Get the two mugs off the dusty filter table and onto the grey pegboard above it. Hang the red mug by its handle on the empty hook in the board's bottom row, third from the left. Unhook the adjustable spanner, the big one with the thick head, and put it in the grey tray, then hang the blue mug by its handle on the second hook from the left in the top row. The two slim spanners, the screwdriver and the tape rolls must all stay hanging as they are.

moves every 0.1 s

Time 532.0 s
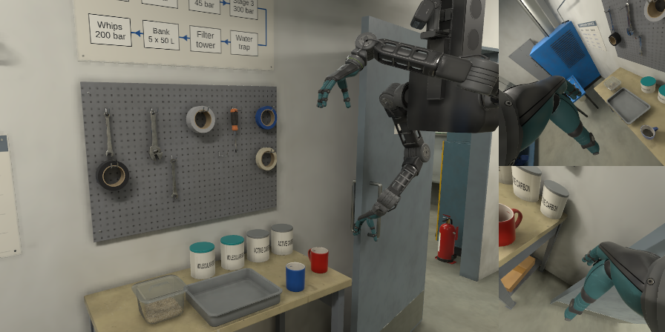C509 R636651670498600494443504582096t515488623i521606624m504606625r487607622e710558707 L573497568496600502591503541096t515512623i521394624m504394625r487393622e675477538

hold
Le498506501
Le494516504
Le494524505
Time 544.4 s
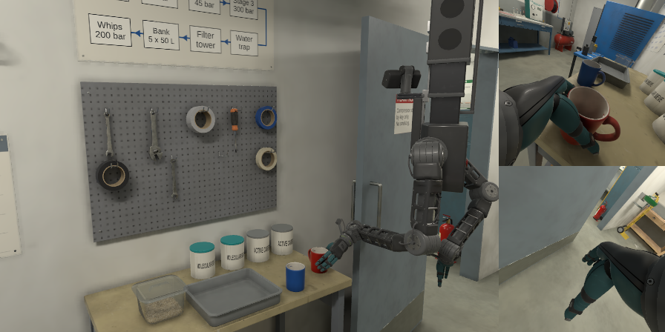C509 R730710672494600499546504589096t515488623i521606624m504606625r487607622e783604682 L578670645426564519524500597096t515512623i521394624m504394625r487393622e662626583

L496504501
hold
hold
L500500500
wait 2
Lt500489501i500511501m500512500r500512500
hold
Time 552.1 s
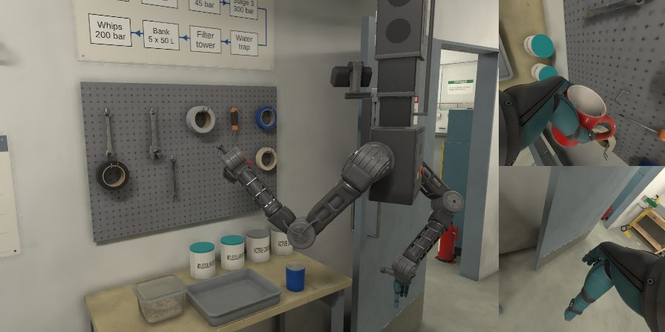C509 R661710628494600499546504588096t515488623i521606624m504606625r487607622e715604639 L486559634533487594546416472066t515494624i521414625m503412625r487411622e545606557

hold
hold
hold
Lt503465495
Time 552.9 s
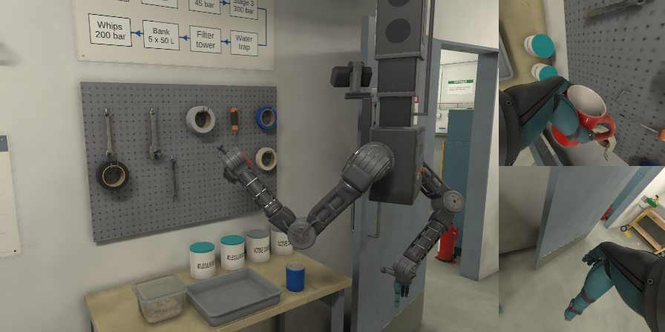C509 R662710628494600499546504588096t515488623i521606624m504606625r487607622e714604639 L486560634532487594546416472066t515494624i521414625m503412625r487411622e545606557

L492498514506496500500e503502502
L489498520508494500500e503503500
L487498521509493500500e503502502
L486500523507494500500e501500504
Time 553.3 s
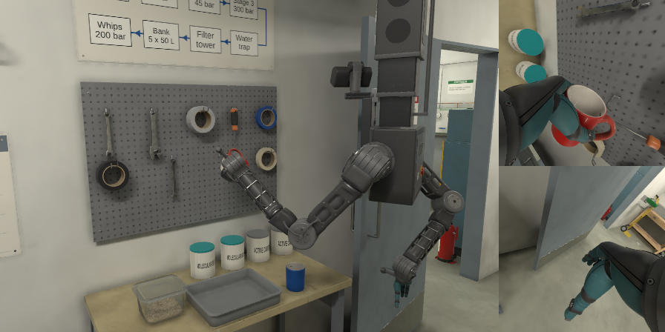C509 R662710628494600499546504588096t515488623i521606624m504606625r487607622e714604639 L482559642525476594548419466066t515494624i521414625m503412625r487411622e546607558

L486502523505496500500e497497502
L487503520e494495502
L488504516
L490503514
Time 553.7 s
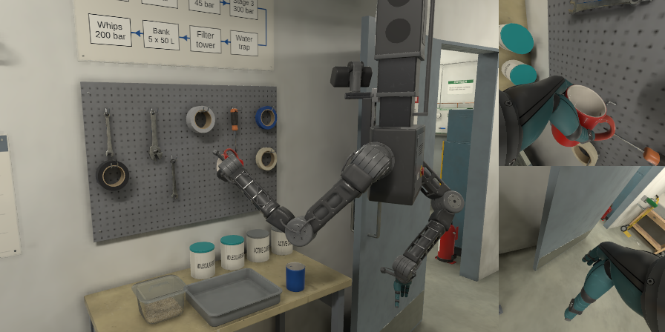C509 R661710628494600499546504588096t515488623i521606624m504606625r487607622e714604639 L477560649523473594549420465066t515494624i521414625m503412625r487411622e544605560

L492505513500500500500
L493504512502500501500e498497504
L493505511503500502500e498498500
L494504509504499503500e499500498
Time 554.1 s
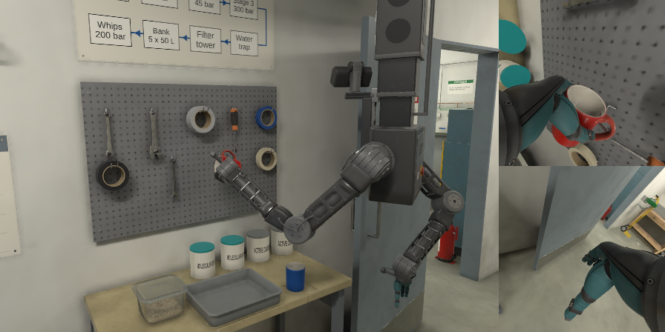C509 R662710628494600499546504588096t515488623i521606624m504606625r487607622e714604639 L474562654524471593551422463066t515494624i521414625m503412625r487411622e543604562

L495504507505499503500e501501498
L495504506506500503500e501501498
L495504506506500504500e501501498
L496503506505500504500e501501499
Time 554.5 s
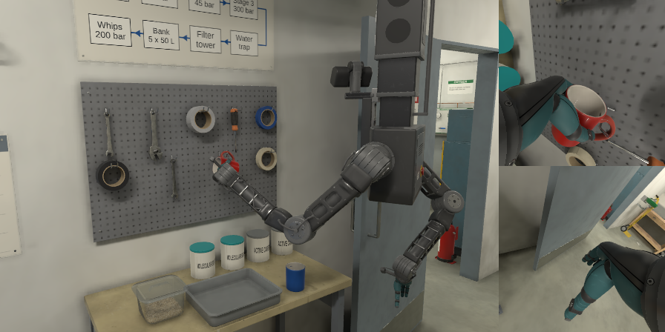C509 R662710628494600499546504588096t515488623i521606624m504606625r487607622e714604639 L472563657525465590555428457066t515494624i521414625m503412625r487411622e544604561

L496503506505500504500e501501500
L497503506505500503500e502502502
L497504505505500503500e503502504
L498503505505500503500e503502503
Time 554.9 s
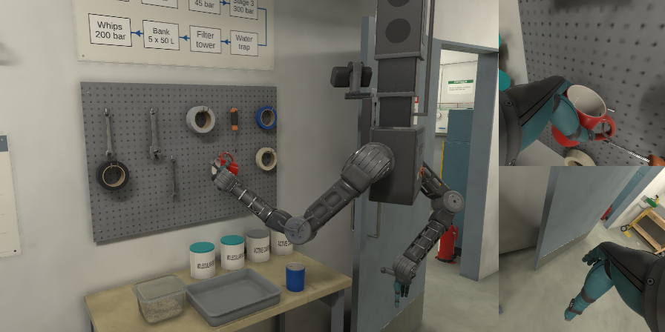C509 R662710628494600499546504588096t515488623i521606624m504606625r487607622e714604639 L471565659527460588558434452066t515494624i521414625m503412625r487411622e544605562

L497504504505500503500e502501500
L497504504505500503500e500500499
L497503503504500503500e500500499
L498502503503500502500
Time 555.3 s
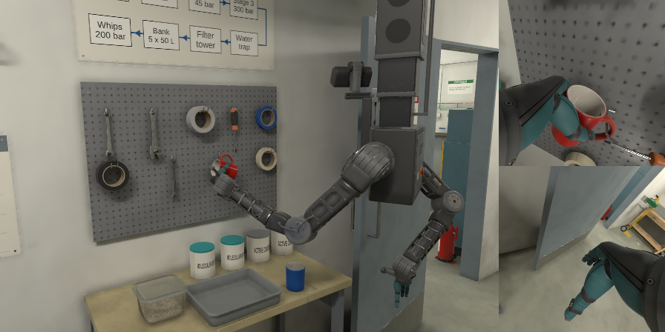C509 R662710628494600499546504588096t515488623i521606624m504606625r487607622e714604639 L470566660529456585560439448066t515494624i521414625m503412625r487411622e545605562

L498501502502500501500
L499500501502500501500e500499499
L499500501e498499496
Le498499496
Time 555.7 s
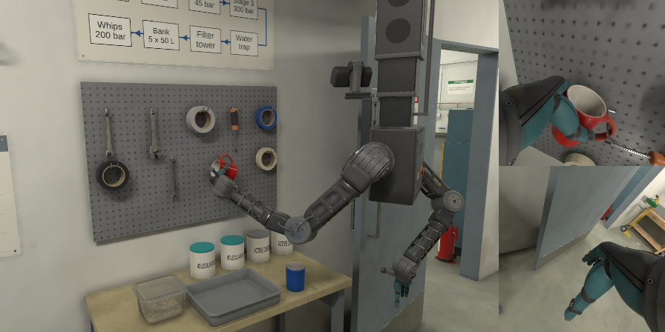C509 R662710628494600499546504588096t515488623i521606624m504606625r487607622e714604639 L470567660529454584561442447066t515494624i521414625m503412625r487411622e544605562

hold
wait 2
L500500500t501482499i500509500m500505499r500503500
L500500499t500499500i500501500m500501500r500500501
Lt500502500i500498500m500498500r500498500
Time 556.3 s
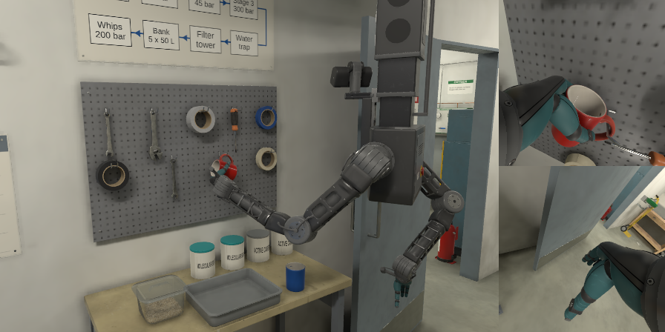C509 R662710628494600499546504588096t515488623i521606624m504606625r487607622e714604639 L470567660529454584561442447067t515495624i520413625m503412625r487410622e544605561

Lt500504500i500496500m500496500r500496500
Lt500509500i500490500m500489500r500489499
Lt501515499i500483499m500485500r500486500
Lt500511499i500487499m501489500r500491500
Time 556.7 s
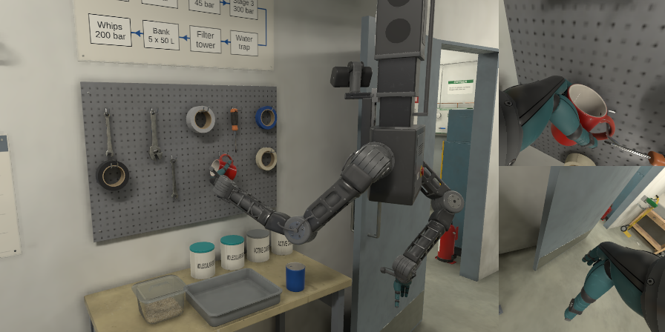C509 R662710628494600499546504588096t515488623i521606624m504606625r487607622e714604639 L470567660529454584561442447092t515508624i520404626m503399625r487397622e544605561

Li501492499
Li501492498
Lt500499501i501491498
Li501489497
Li502488496
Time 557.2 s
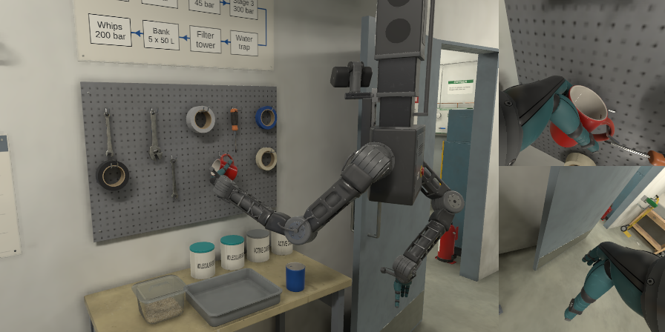C509 R662710628494600499546504588096t515488623i521606624m504606625r487607622e714604639 L470567660529454584561442447095t515510624i520403627m504396625r487396622e544605561

Li502487495
L499501502i502486495
Li502486495
L498501501i502485494
L497503496i502484494
L496507488t501497501i503483494
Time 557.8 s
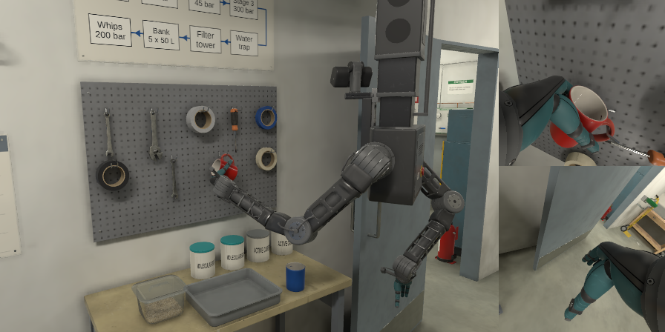C509 R662710628494600499546504588096t515488623i521606624m504606625r487607622e714604639 L470567660529454584561442447096t515511623i520401626m504396625r487396622e544605560

L495512478i503485494
L494515471t500499500
L493514465500499501500t500501500i499504502
L491510461499497502500i498510504
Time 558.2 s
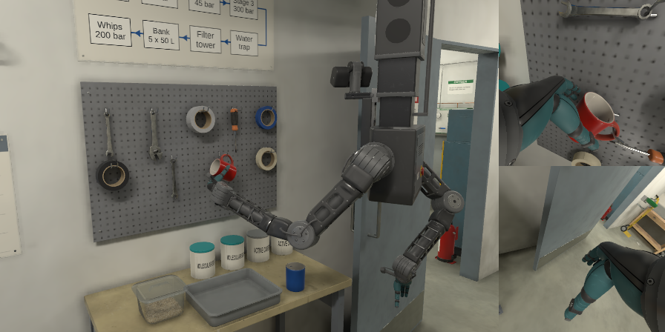C509 R662710628494600499546504588096t515488623i521606624m504606625r487607622e714604639 L467572649529454584562442447096t515508624i523386621m504396625r487396622e546608555

L488501460496494504500i498510504
L486490461493490507500i499506502
L485481464492487509500
L485478466491485509500
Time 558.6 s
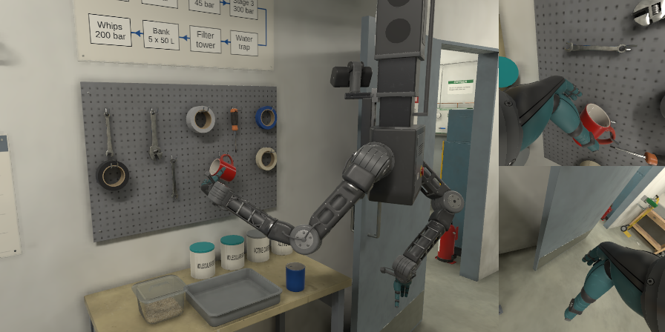C509 R661710628494600499546504588096t515488623i521606624m504606625r487607622e714604639 L463571635523462589571443457096t515509624i521396625m504396625r487396622e546608544

L485476469491485509500
L484476470491486510500
L483476471492486510500
L482477473492486510500
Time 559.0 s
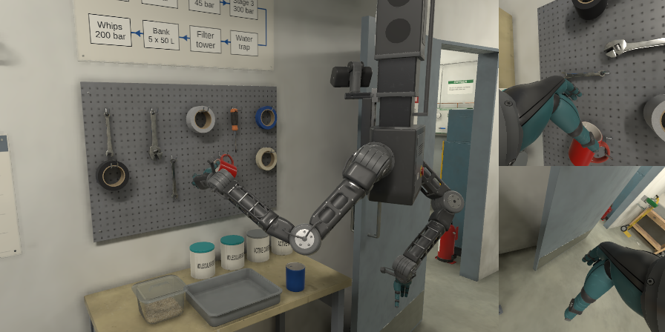C509 R661710628494600499546504588096t515488623i521606624m504606625r487607622e714604639 L456562623509476597584450480096t515510624i521396625m504396625r487396622e544604535

L481477476491485509500
L479476479491485509500
L477476482491485509500
L476477485491486510500
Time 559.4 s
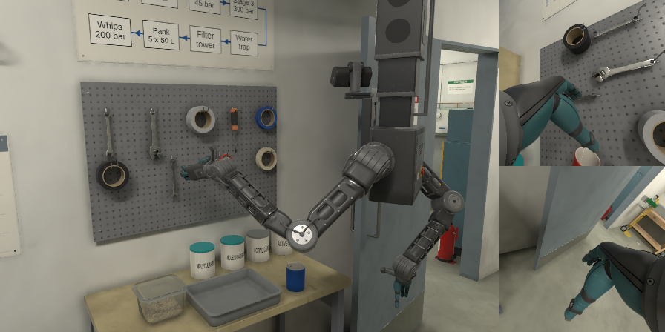C509 R662710628494600499546504588096t515488623i521606624m504606625r487607622e714604639 L447553614491488599592461503096t515510624i521396625m504396625r487396622e540600531

L474477487491486510500
L472477490491485509500
L471477492491485509500
L470477494492485509500
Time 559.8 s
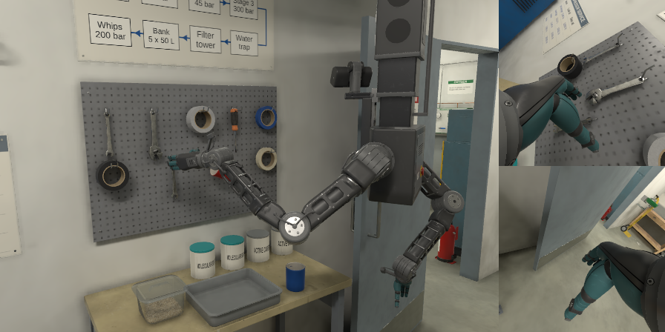C509 R661710628494600499546504588096t515488623i521606624m504606625r487607622e714604639 L434543608470499595593477529096t515509624i521396625m504396625r487396622e534594534

L470478495492486509500
L470479496491486509500
L474481497492487508500
L479485498494490507500
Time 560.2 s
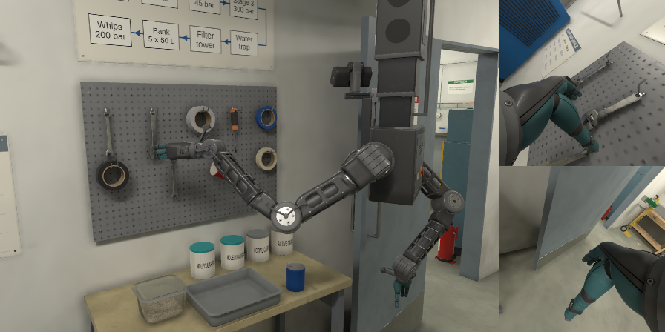C509 R661710628494600499546504588096t515488623i521606624m504606625r487607622e714604639 L421535606453505588588493547096t515509624i521396625m504396625r487396622e529587542

L486490498496493505500
L492494499498496503500
L496497500499497501500
L498499500
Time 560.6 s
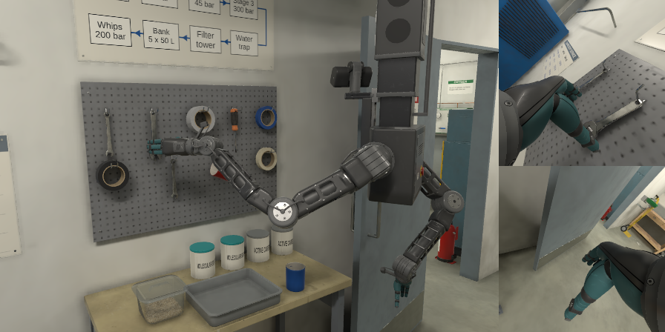C509 R662710628494600499546504588096t515488623i521606624m504606625r487607622e714604639 L417532606447505584585499553096t515509624i521396625m504396625r487396622e527585545

hold
L499500499
hold
hold
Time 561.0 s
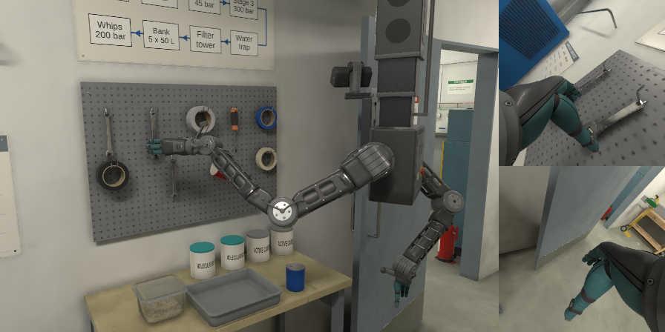C509 R662710628494600499546504588096t515488623i521606624m504606625r487607622e714604639 L416532606446506584584499554096t515509624i521396625m504396625r487396622e527585545

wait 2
Lr501501500
Lt500501500i501499500r500520500
Lt500502499i502498500m501498500r501550485
Lt500502499i502498500m502497500r502558460
Li502499500r503540447
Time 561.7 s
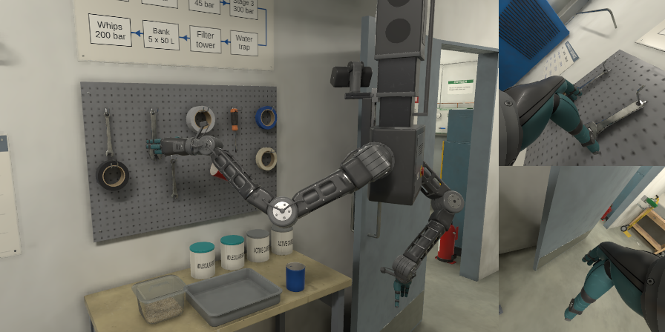C509 R662710628494600499546504588096t515488623i521606624m504606625r487607622e714604639 L416532606446506584584499554096t515511623i522395624m505395625r488434615e527585545

Lt500501500r502514460
Lr501502482
Lr500500495
L499500502t500492501i500506501m500506500
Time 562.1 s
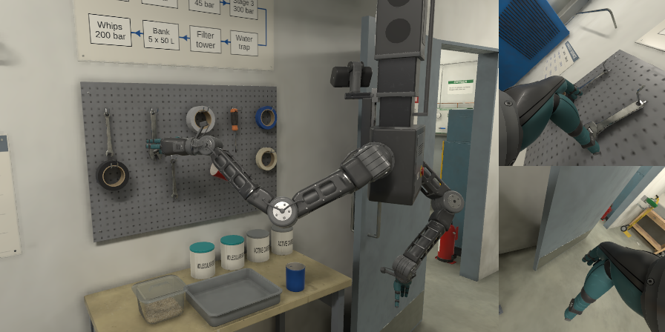C509 R661710628494600499546504588096t515488623i521606624m504606625r487607622e714604639 L416532606446506584584499554096t515512623i524395625m506394625r490460567e527585545

L495499508t500488501i500513501m500512500
L491499515499500501500t500487501m500512500
L488498520t500490500m500512500
L487498521t500493500i500507499m500512500
